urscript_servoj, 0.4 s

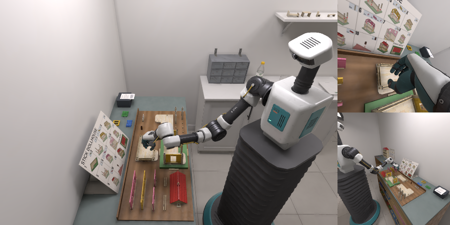R joints 28 11 77 -24 -84 58, 546 -407 149, 2 -3 -100, 46 -89 4, 19, tips 16 32 123, 21 65 125, 4 67 125, -12 67 122, -28 69 109. Torso joints 457. Base. Camera 867 393 1119, -38 -67 -63, -87 49 0
servoj([0.4951, 0.1863, 1.3373, -0.4139, -1.4664, 1.0044])
rq_move(204)
set_thumb([0.016, 0.032, 0.123])
set_index([0.021, 0.065, 0.125])
set_middle([0.004, 0.067, 0.125])
set_ring([-0.012, 0.067, 0.122])
set_little([-0.028, 0.069, 0.109])
set_torso([0.457])
set_base([0.000, 0.000, 0.0000])

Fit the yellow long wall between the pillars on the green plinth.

servoj([0.5807, 0.0226, 1.2027, -0.4931, -1.2953, 0.8368])
rq_move(192)
set_thumb([0.015, 0.027, 0.124])
set_index([0.021, 0.066, 0.125])
set_base([0.000, 0.000, -0.0001])
